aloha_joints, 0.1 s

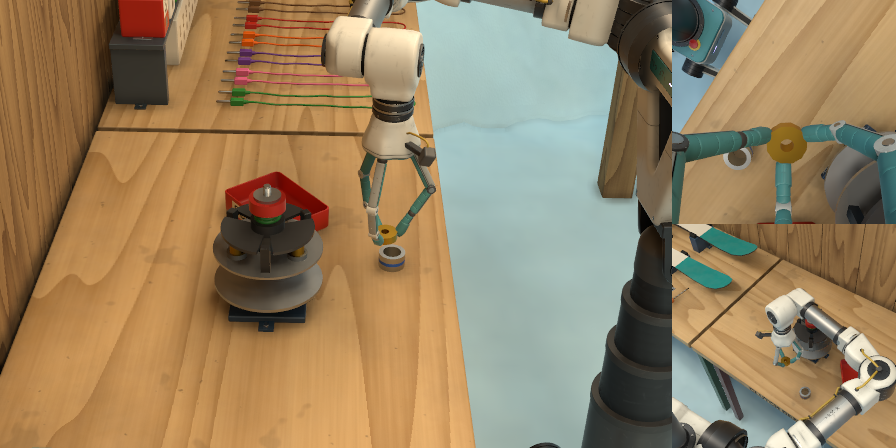R joints 99 27 -93 100 -84 89 -108, 463 -1 134, 0 0 -100, 100 2 0, 28, tips 0 -19 197, 19 13 199, -18 10 198. Torso joints 358. Camera 689 1416 1082, -9 -83 -55, -100 9 2
[1.724, 0.468, -1.619, 1.740, -1.472, 1.562, -1.889, 0.16, 0.000, -0.019, 0.197, 0.019, 0.013, 0.199, -0.018, 0.010, 0.198, 0.358]

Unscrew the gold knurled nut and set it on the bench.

[1.650, 0.466, -1.691, 1.776, -1.557, 1.469, -1.739, 0.22, 0.001, 0.012, 0.185, -0.031, -0.014, 0.170, 0.028, -0.013, 0.173, 0.359]
